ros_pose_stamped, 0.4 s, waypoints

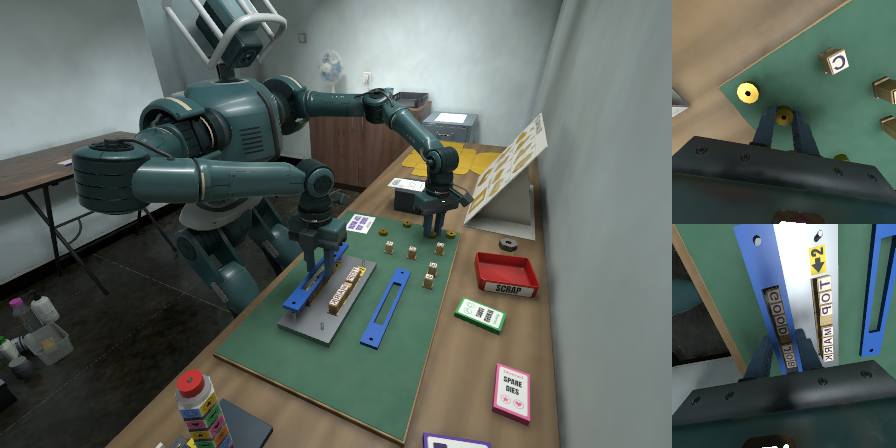R 408 -236 77, 0 0 -100, 100 0 0, 33. L 590 87 30, 1 0 -100, -68 -73 -1, 24. Base. Camera 686 -713 511, -38 77 -51, 90 43 -2
right_pose: {position: {x: 0.4081, y: -0.2355, z: 0.0775}, orientation: {x: -0.707, y: -0.707, z: -0.002, w: 0.001}}
right_gripper: {position: 0.0328}
left_pose: {position: {x: 0.5904, y: 0.0866, z: 0.0297}, orientation: {x: -0.931, y: 0.365, z: -0.003, w: 0.003}}
left_gripper: {position: 0.0237}
base: {forward: 0.0000, left: 0.0000, turn_left: 0.000}

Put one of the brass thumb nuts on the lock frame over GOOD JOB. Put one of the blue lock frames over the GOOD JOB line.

right_pose: {position: {x: 0.4077, y: -0.2367, z: 0.0734}, orientation: {x: -0.708, y: -0.706, z: -0.002, w: 0.001}}
right_gripper: {position: 0.0000}
left_pose: {position: {x: 0.5904, y: 0.0867, z: 0.0298}, orientation: {x: -0.931, y: 0.365, z: -0.003, w: 0.003}}
left_gripper: {position: 0.0000}
base: {forward: 0.0001, left: -0.0001, turn_left: 0.000}
